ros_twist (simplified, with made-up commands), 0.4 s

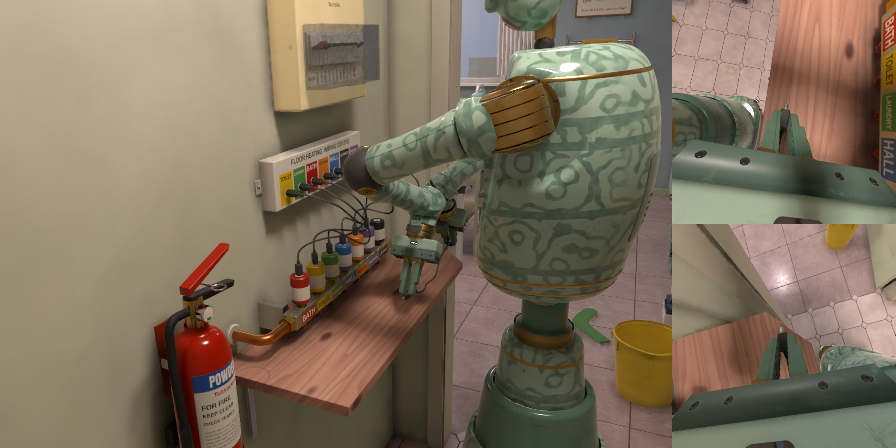R 302 -303 61, 0 -53 -85, -100 6 -4, 12. L 296 65 63, 3 55 -84, 100 -7 -1, 12. Base. Camera -127 1197 615, 45 -84 -31, -89 -46 -4

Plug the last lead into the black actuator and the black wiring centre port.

right_twist: {linear: {x: 0.014, y: 0.066, z: 0.125}, angular: {x: 0.72, y: -0.29, z: -0.46}}
right_gripper: {position: 0.000}
left_twist: {linear: {x: -0.026, y: -0.120, z: 0.175}, angular: {x: -0.47, y: 0.11, z: -0.71}}
left_gripper: {position: 0.000}
cmd_vel: {linear: {x: 0.000, y: 0.000}, angular: {z: 0.000}}
